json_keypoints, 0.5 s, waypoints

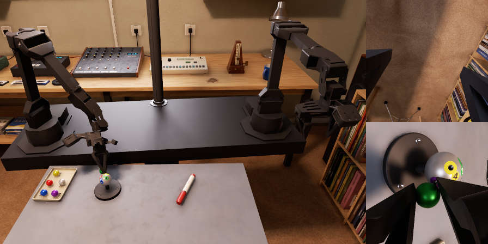R 304 -192 64, 67 14 -73, 71 16 69, 21. L 396 473 233, 1 6 -100, 0 100 6, 66. Camera 977 30 682, -84 7 -54, 8 100 -1
{"right": {"points": [223.9, -208.8, 150.8, 290.0, -195.0, 49.6, 318.9, -188.4, 77.5]}, "left": {"points": [395.0, 465.0, 352.5, 396.5, 515.4, 235.4, 396.2, 429.6, 230.0]}}

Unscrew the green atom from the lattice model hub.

{"right": {"points": [225.0, -209.4, 150.7, 287.9, -204.7, 45.0, 322.6, -180.7, 81.3]}, "left": {"points": [395.3, 464.8, 352.4, 396.6, 515.4, 235.4, 396.3, 429.6, 229.9]}}
